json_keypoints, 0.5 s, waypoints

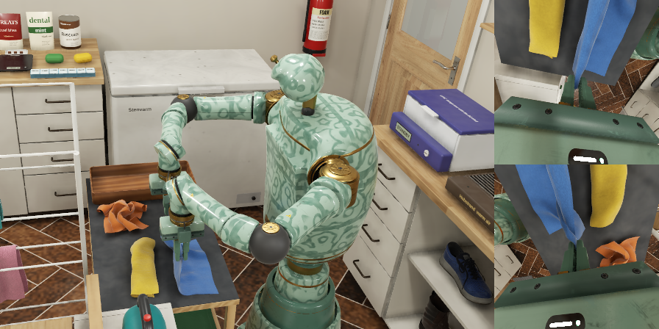R 466 -39 129, 0 0 -100, 100 1 0, 3. L 468 183 134, -1 0 -100, -100 0 1, 10. Base. Camera 712 1371 1132, -28 -82 -50, -96 28 8
{"right": {"points": [465.4, -39.9, 249.5, 454.4, -39.6, 129.4, 476.9, -39.3, 129.5]}, "left": {"points": [468.9, 183.4, 253.8, 452.9, 183.2, 134.0, 482.8, 183.1, 133.7]}, "base": [0.0, 0.0, 0.000]}

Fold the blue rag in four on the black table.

{"right": {"points": [482.1, -40.7, 232.0, 472.1, -40.9, 112.0, 493.2, -40.6, 112.1]}, "left": {"points": [485.0, 184.1, 236.8, 471.0, 184.1, 116.9, 497.8, 184.1, 116.7]}, "base": [-0.1, 0.0, 0.000]}
